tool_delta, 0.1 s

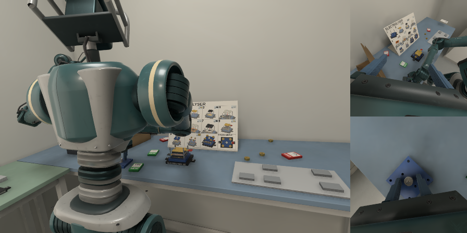R -324 391 890, -22 94 27, 77 0 64, 40. L -344 -9 914, 80 56 21, 17 12 -98, 110. Base. Camera 419, -2 20 98, 100 8 0

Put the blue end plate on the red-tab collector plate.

R500500500500500500470
